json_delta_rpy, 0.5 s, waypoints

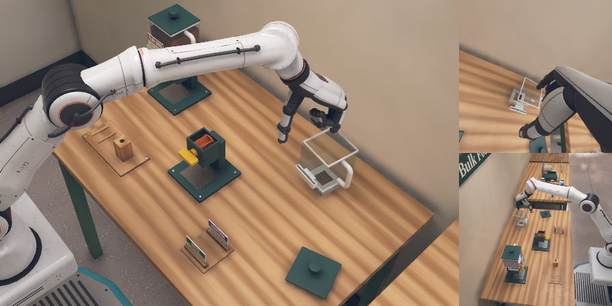R 763 -296 217, -16 -10 -98, 93 -34 -11, 82, tips 21 -3 176, 21 137 178, 9 62 105, -14 57 94, -30 55 85. Base. Camera 14 -848 1169, 44 49 -75, 76 -65 1

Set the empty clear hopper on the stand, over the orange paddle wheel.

{"arm": {"position": {"x": 59.1, "y": -29.7, "z": -24.5}, "rotation": {"roll": -18.0, "pitch": 0.1, "yaw": 13.3}, "grip": 0.59, "thumb": {"thumb_x": 0.0, "thumb_y": 0.1, "thumb_z": 0.0}, "middle": {"middle_x": 0.0, "middle_y": 0.0, "middle_z": -0.4}, "ring": {"ring_x": -0.1, "ring_y": 0.1, "ring_z": 0.2}, "little": {"little_x": 0.4, "little_y": 0.0, "little_z": -0.3}}}
